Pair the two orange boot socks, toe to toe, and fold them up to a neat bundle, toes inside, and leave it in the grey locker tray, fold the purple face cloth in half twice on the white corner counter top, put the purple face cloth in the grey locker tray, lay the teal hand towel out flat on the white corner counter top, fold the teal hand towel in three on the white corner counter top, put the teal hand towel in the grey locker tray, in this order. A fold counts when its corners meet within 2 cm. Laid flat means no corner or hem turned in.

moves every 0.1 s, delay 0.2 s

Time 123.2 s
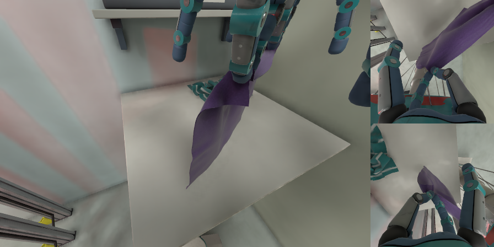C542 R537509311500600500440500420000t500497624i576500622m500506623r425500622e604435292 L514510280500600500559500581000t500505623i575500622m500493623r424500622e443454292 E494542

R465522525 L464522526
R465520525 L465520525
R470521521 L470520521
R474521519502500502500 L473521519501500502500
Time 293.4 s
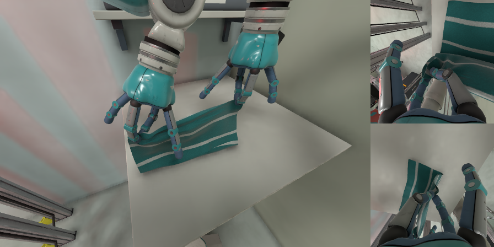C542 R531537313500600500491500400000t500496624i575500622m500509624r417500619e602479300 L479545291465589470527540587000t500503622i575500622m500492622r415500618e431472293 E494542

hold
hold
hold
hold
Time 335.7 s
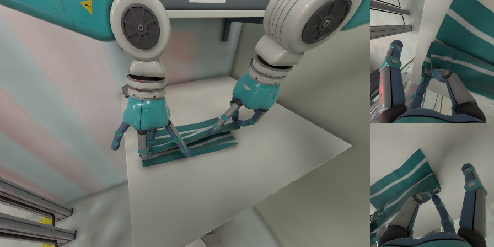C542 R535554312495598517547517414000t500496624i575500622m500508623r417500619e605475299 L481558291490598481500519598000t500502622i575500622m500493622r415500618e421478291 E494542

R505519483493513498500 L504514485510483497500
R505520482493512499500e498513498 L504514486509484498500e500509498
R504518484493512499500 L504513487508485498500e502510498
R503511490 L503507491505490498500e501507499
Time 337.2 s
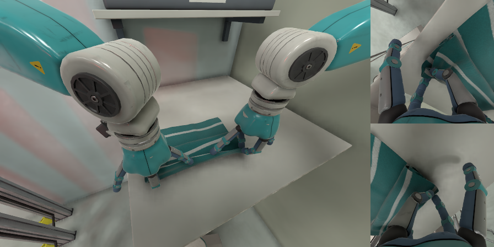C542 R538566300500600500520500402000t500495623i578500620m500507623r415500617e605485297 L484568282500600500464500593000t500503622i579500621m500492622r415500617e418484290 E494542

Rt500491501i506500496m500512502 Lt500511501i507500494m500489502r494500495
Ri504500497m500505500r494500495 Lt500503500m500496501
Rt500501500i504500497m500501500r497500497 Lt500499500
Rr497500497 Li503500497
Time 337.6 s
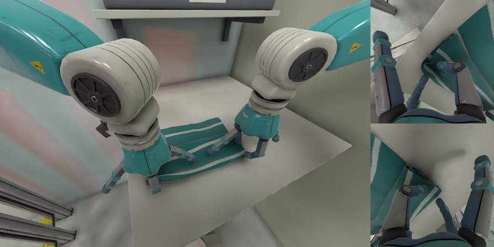C542 R538566300500600500520500402031t500478623i592500611m500521623r408500612e605485297 L484568282500600500464500593031t500523623i595500610m500479623r405500610e418484290 E494542

Rr498500498 Li503500497
Rr498500498
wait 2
Rr498500498
hold
Rr498500498
Rr498500498 Li505500495
Rr496500496
Li503500497
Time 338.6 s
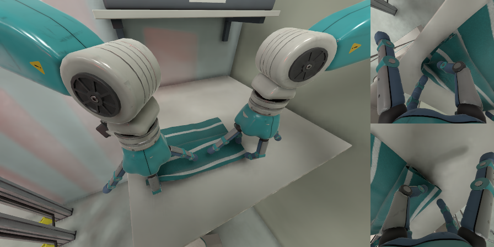C542 R538566300500600500520500402031t500478623i596500608m500522623r409500613e605485297 L484568282500600500464500593030t500522623i593500612m500478623r404500608e418484290 E494542

R498490505 L498490504i503500497
R496477513500501500500 L495477512500499500500
R493477523500502500500 L491476524501498500500
R490488532500502500500 L488488533500497500500
R488497537500503500500 L486498538500496500500
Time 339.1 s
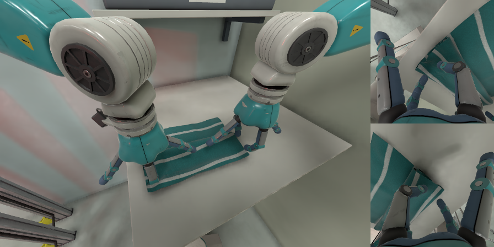C542 R537561304500600500519500402031t500478623i596500608m500522623r408500612e605482298 L482562286500600500463500593030t500522623i592500612m500478623r404500608e416481290 E494542

R487500538500503500500 L485501540500496500500
R487501538500503500500 L484500539500496500500
R488501538500503500500 L485500538500495500500
R492500528 L489500529
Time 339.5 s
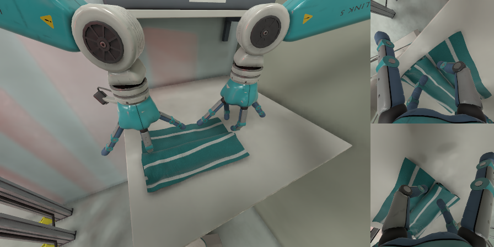C542 R532560320500600500515500401031t500478623i596500608m500522623r408500612e599481301 L476561303500600500458500591030t500522623i592500612m500478623r404500608e412478289 E494542

R496499512 L495500513
hold
hold
R500500500 L500500500
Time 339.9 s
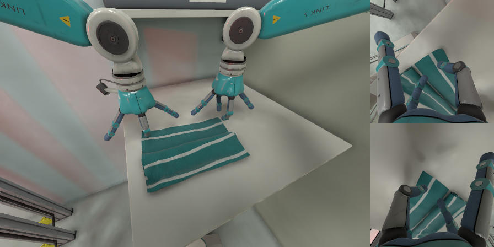C543 R529560330500600500513500401031t500478623i596500608m500522623r408500612e592483303 L473562312500600499455501589030t500522623i592500612m500478623r404500608e411479289 E494542

R499507504 L498507504
R499515506 L496515508
R499518506 L496517508
R498517504 L497516506
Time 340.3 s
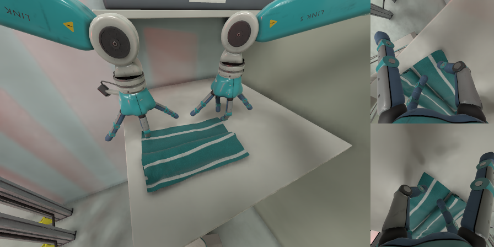C542 R528563331500600500513500401031t500478623i596500608m500522623r408500612e591483303 L472564314500600499454501589030t500522623i592500612m500478623r404500608e411480289 E494542

R499515502 L499515503
R500514501 L499513502
R500508500 L499508500
hold
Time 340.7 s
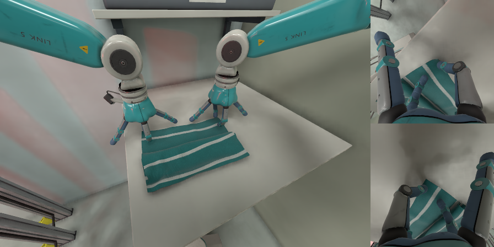C542 R528570333500600500513500401031t500478623i596500608m500522623r408500612e588488302 L471571316500600499454501589030t500522623i592500612m500478623r404500608e413485289 E494542

Rt500502499i499500501m500497499
Rt500505498i496500503m500492497r498500498
Rt500509496i495500504m500487494r501500501 Lt500497501m500503501
Rt500515492i495500504m500478488r502500501 L499502499t500496501m500504501
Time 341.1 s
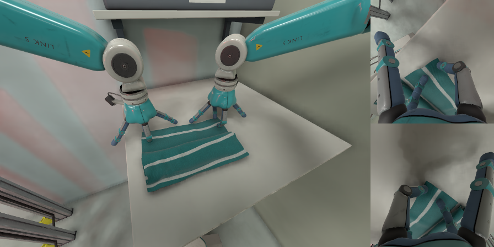C542 R528572334500600500513500401027t500480622i596500609m500520622r408500612e587490302 L471572317500600500455500589029t500521623i592500612m500479623r404500608e413486289 E494542

R500500500t500521487i495500504m500472480r503500502 L500501498t500496500
Ri495500504m500478485r503500502 L500501498t500495500m500505500
Rt500512494i494500504m500485491r506500504 Lt500495500m500505500
Rt500492508i507500494m500512511r492500494 Lt500496500m500504500
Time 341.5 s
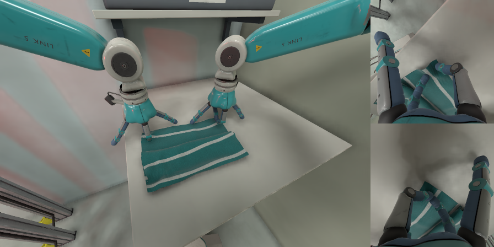C542 R528572333500600500513500401000t500494615i590500614m500502613r411500615e587490302 L471572317500600500454500589020t500517623i592500612m500483623r404500608e413485288 E494542

Rt500494507m500510510 Lt500496500m500504500
Rt500500505m500508508 Lt500496500m500504500
Rt500504503m500500503 Lt500496501m500504501
Rt500506502m500499502 Lt500496501m500504501
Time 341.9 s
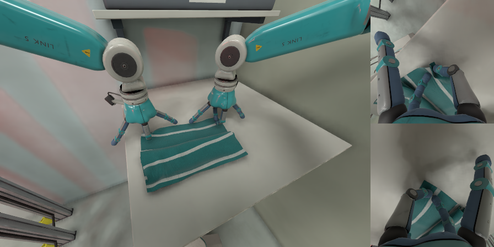C542 R528572334500600500513500401003t500492621i594500610m500508621r406500611e587490302 L471572317500600500455500589009t500511623i592500612m500489623r404500608e413485289 E494542

Rt500506501m500497501 Lt500496500m500504500
R500499500500500500500t500505500m500496500 L500499500t500495500m500505500
Rm500494502 Lt500494500m500506501
Rm500493501 Lt500498499m500505499
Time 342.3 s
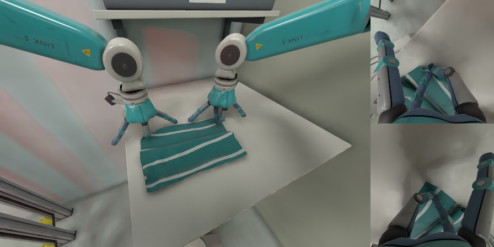C542 R528571334500600501513501401000t500498624i596500609m500507624r404500609e587489302 L471572317500600500455500589001t500507624i592500612m500492624r404500608e413485289 E494542

Rt500504498m500490499 Lt500493496i502500498m500510495r503500502
Rt500516490i498500502m500479485r501500501 Lt500491495i501500499m500510494r504500504
Rt500527481i496500503m500466470r504500503 Lt500488495i501500500m500513493r504500503
Rt500532473i495500504m500460458r505500504 Lt500479487i500500499m500527481r504500503
